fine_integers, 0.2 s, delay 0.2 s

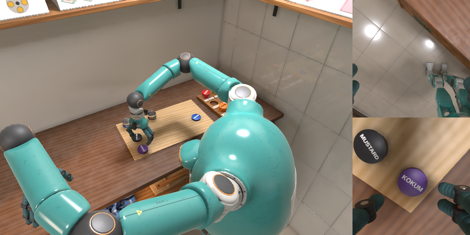R 453 -130 85, 0 -1 -100, -100 -1 0, 66, tips 0 -43 145, 12 41 146, -12 41 146. L 460 368 312, 0 0 -100, 0 -100 0, 126, tips 0 75 145, 12 -74 147, -12 -74 147. Base. Camera -21 614 938, 28 -72 -64, -94 -35 -1
45282,-13046,8502,22272,-22104,58,6634,0,-4255,14514,1151,4091,14634,-1152,4087,14648,45959,36798,31200,31411,14,8,12610,0,7514,14544,1152,-7408,14653,-1152,-7408,14653,0,0,0

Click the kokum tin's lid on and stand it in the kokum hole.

45284,-13152,7059,22286,-22113,64,5708,0,-3755,14514,1151,3691,14634,-1151,3687,14648,45962,36801,31164,31405,15,5,12610,0,7515,14544,1151,-7408,14653,-1151,-7408,14653,-1,2,0
